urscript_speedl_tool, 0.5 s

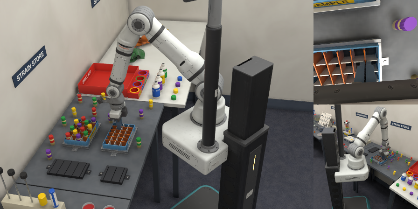R -229 1149 1473, 0 100 0, 22 0 97, 1. Base. Camera 1190, -2 57 82, 100 4 0

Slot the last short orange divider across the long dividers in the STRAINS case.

speedl(in_tool([0.000, 0.000, 0.000, 0.00, 0.00, 0.00]), a=5)
rq_move(200)
set_base([0.000, 0.000, 0.000])
